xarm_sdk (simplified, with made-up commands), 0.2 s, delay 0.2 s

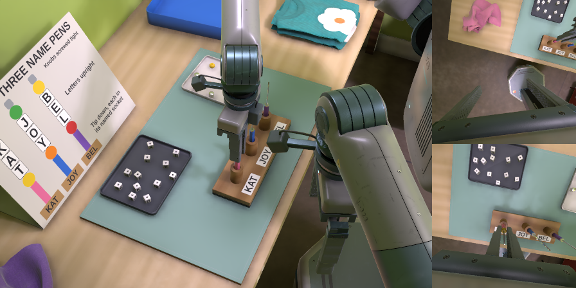R 493 -12 129, 0 0 -100, -34 -94 0, 15. L 364 300 332, 0 0 -100, 0 -100 0, 128. Base. Camera 513 771 1098, 2 -64 -77, -100 -3 0
right.set_servo_cartesian([492.6, -11.8, 128.5, 179.8, 0.0, -20.1])
right.set_gripper_position(101)
left.set_servo_cartesian([363.8, 299.8, 331.8, 179.9, 0.2, 0.1])
left.set_gripper_position(850)
base.move(0.0, 0.0, 0.0)

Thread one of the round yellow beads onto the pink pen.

right.set_servo_cartesian([492.4, -11.6, 126.8, 179.8, -0.1, -19.6])
right.set_gripper_position(174)
left.set_servo_cartesian([363.5, 299.7, 331.9, 179.9, 0.2, 0.1])
base.move(0.0, 0.1, 0.0)
